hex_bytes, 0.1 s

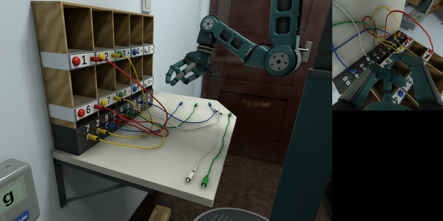R 32 182 767, -72 59 -38, -54 -81 -23, 30, tips 0 30 106, 17 10 152, -17 10 153. Base. Camera 353, 1 35 94, 100 -4 0

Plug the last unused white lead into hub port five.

8E88BB7F87CD8F6675CCB800800800800800800800800800800800800
